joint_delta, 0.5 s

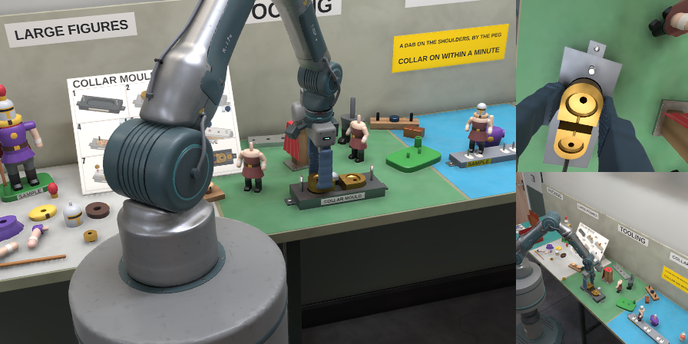R joints 58 41 107 9 29 37, 330 -454 56, 9 -1 -100, 97 -22 9, 53. Torso joints 193. Base. Camera -739 190 691, 81 -37 -45, -44 -90 -5

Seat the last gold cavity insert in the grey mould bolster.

R499512498498492502490
